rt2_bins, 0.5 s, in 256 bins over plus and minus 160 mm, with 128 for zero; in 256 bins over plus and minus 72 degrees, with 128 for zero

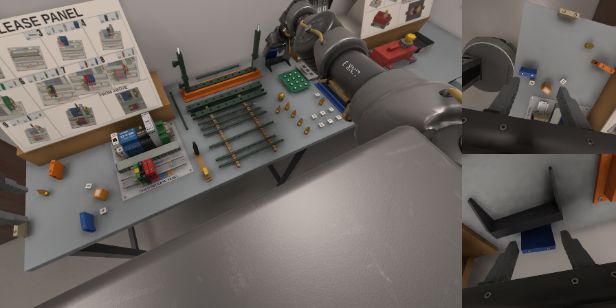R 767 -556 832, 49 -6 -87, 11 99 0, 66. L 400 320 975, -1 0 -100, 100 0 -1, 59. Base. Camera 109 -29 1388, 43 -21 -88, -44 -90 0

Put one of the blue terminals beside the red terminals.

0 128 128 128 128 128 128 172 128 128 128 128 128 128 119 128 128 128
